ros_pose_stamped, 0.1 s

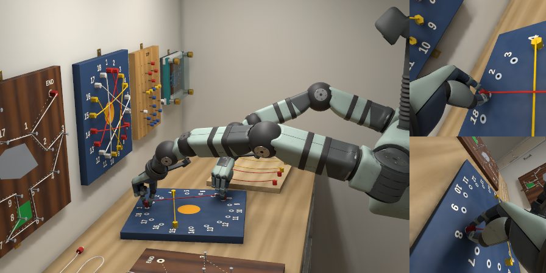R 561 100 858, 5 8 -100, -6 100 7, 1, tips 11 29 104, 16 48 106, 5 38 52, -8 36 47. L 734 258 863, 3 -4 -100, -99 13 -3, 2, tips 13 -29 105, 13 -48 106, 6 -38 52, -8 -36 47. Base. Camera -120 1492 1482, 45 -85 -27, -88 -47 -1
right_pose: {position: {x: 0.5605, y: 0.1002, z: 0.8578}, orientation: {x: -0.027, y: 0.999, z: 0.038, w: 0.028}}
right_gripper: {position: 0.0014}
right_thumb: {thumb_x: 0.0110, thumb_y: 0.0288, thumb_z: 0.1043}
right_index: {index_x: 0.0165, index_y: 0.0477, index_z: 0.1058}
right_middle: {middle_x: 0.0054, middle_y: 0.0380, middle_z: 0.0525}
right_ring: {ring_x: -0.0082, ring_y: 0.0364, ring_z: 0.0470}
left_pose: {position: {x: 0.7335, y: 0.2581, z: 0.8626}, orientation: {x: 0.660, y: -0.751, z: 0.023, w: 0.002}}
left_gripper: {position: 0.0018}
left_thumb: {thumb_x: 0.0128, thumb_y: -0.0287, thumb_z: 0.1052}
left_index: {index_x: 0.0131, index_y: -0.0484, index_z: 0.1061}
left_middle: {middle_x: 0.0056, middle_y: -0.0379, middle_z: 0.0524}
left_ring: {ring_x: -0.0085, ring_y: -0.0359, ring_z: 0.0471}
base: {forward: 0.0000, left: 0.0000, turn_left: 0.000}

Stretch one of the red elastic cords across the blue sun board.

right_pose: {position: {x: 0.5606, y: 0.0994, z: 0.8550}, orientation: {x: -0.027, y: 0.999, z: 0.037, w: 0.026}}
right_gripper: {position: 0.0000}
right_thumb: {thumb_x: 0.0120, thumb_y: 0.0308, thumb_z: 0.1038}
right_index: {index_x: 0.0155, index_y: 0.0452, index_z: 0.1049}
right_middle: {middle_x: 0.0054, middle_y: 0.0380, middle_z: 0.0524}
right_ring: {ring_x: -0.0082, ring_y: 0.0365, ring_z: 0.0470}
left_pose: {position: {x: 0.7333, y: 0.2584, z: 0.8586}, orientation: {x: 0.660, y: -0.751, z: 0.021, w: 0.004}}
left_gripper: {position: 0.0000}
left_thumb: {thumb_x: 0.0133, thumb_y: -0.0317, thumb_z: 0.1047}
left_index: {index_x: 0.0136, index_y: -0.0464, index_z: 0.1056}
left_middle: {middle_x: 0.0056, middle_y: -0.0379, middle_z: 0.0523}
left_ring: {ring_x: -0.0084, ring_y: -0.0359, ring_z: 0.0471}
